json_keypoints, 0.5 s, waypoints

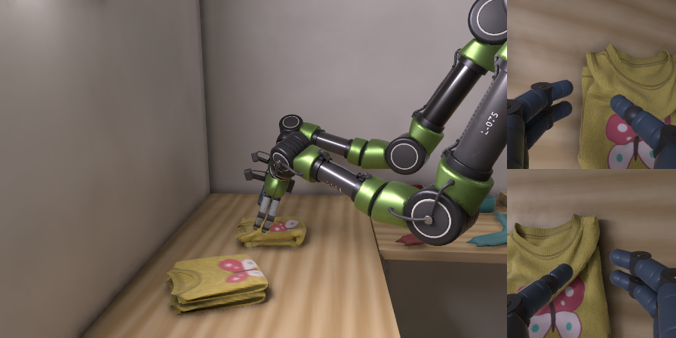R 654 -216 73, 33 23 -92, 24 -96 -16, 36, tips 0 -27 145, 12 26 147, -12 26 147. L 615 -64 74, 38 -5 -92, 23 -96 15, 36, tips 0 27 145, 12 -26 146, -12 -26 146. Base. Camera 283 991 467, 31 -92 -23, -95 -31 -3
{"right": {"points": [614.7, -243.4, 183.2, 647.5, -188.8, 77.8, 660.7, -242.2, 69.0], "thumb": [0.0, -27.1, 145.4], "index": [11.5, 26.0, 146.7], "middle": [-11.5, 25.7, 146.7]}, "left": {"points": [570.1, -57.8, 184.5, 621.9, -90.8, 77.7, 608.8, -36.5, 69.4], "thumb": [0.0, 27.3, 145.5], "index": [11.5, -26.2, 146.3], "middle": [-11.5, -26.2, 146.3]}, "base": [0.0, 0.0, 0.000]}

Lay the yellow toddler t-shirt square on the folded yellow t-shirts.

{"right": {"points": [661.2, -231.6, 143.7, 654.8, -178.5, 32.8, 667.5, -231.2, 20.7], "thumb": [0.0, -27.1, 145.3], "index": [11.5, 26.1, 146.6], "middle": [-11.5, 25.3, 146.7]}, "left": {"points": [616.3, -45.6, 145.8, 633.4, -92.4, 33.1, 620.4, -38.6, 22.8], "thumb": [0.0, 26.9, 145.4], "index": [11.5, -25.8, 146.2], "middle": [-11.5, -25.9, 146.3]}, "base": [0.2, 0.1, 0.000]}
